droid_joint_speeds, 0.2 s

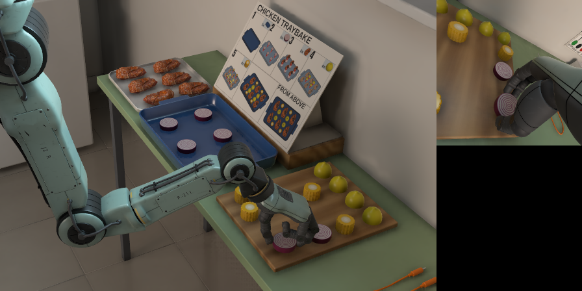R joints 7 6 109 -4 -78 5, 604 -58 898, 0 0 -100, 97 -22 0, 48, tips 20 22 148, 30 88 149, 8 90 150, -13 49 75. Torso joints 705. Base. Camera 110 -1057 1900, 26 79 -56, 96 -29 2

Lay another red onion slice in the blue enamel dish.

[-0.40, 0.08, 0.17, -0.24, -0.28, 0.34, 0.71, -0.004, 0.002, 0.005, 0.000, 0.000, 0.000, 0.000, 0.000, 0.000, 0.000, 0.000, -0.005, 0.000, 0.000, 0.000, 0.00]
